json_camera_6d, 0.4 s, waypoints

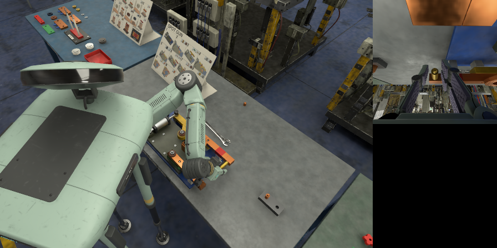R 146 190 1040, 48 15 87, -66 -59 47, 29. Base. Camera 1005, 0 -62 -79
{"arm": {"position": [0.146, 0.190, 1.040], "rotation": [-0.584, 0.791, 0.181, -0.658, -0.592, 0.466], "gripper": 0.029}, "base": [0.000, 0.000, 0.000]}

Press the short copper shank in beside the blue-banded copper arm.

{"arm": {"position": [0.159, 0.154, 0.991], "rotation": [-0.781, 0.513, 0.355, -0.398, -0.848, 0.351], "gripper": 0.030}, "base": [0.000, 0.000, 0.000]}
